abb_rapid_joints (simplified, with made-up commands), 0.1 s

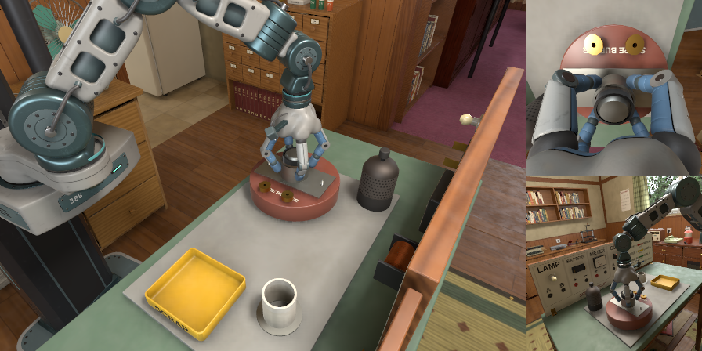R joints 3 -49 37 91 0 52 -81, 524 308 98, 0 0 -100, -61 79 0, 63, tips 0 -41 156, 40 0 157, 0 41 157, -41 0 157. Torso joints 591. Camera 767 -296 584, -37 69 -63, 89 46 -3
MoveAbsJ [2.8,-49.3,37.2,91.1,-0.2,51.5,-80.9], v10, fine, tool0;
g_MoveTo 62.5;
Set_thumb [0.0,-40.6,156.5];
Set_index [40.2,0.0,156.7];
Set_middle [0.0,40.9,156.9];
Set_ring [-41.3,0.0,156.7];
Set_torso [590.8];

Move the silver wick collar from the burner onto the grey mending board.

MoveAbsJ [2.7,-49.2,35.9,91.0,-0.2,52.9,-80.9], v60, fine, tool0;
g_MoveTo 47.5;
Set_thumb [0.0,-28.9,153.2];
Set_index [20.3,0.0,150.0];
Set_middle [0.0,20.2,150.0];
Set_ring [-20.3,0.0,150.1];
